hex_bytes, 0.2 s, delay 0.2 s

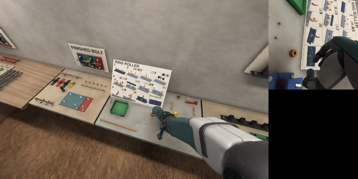R 166 660 362, 39 87 31, -57 -3 82, 11, tips 18 29 107, 17 65 108, 6 43 74. Base. Head 66 49. Camera 773, 0 76 66, 100 0 0

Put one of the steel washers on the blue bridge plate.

9808A282482A91F87CE2E800800800800800800800800800800800800800800
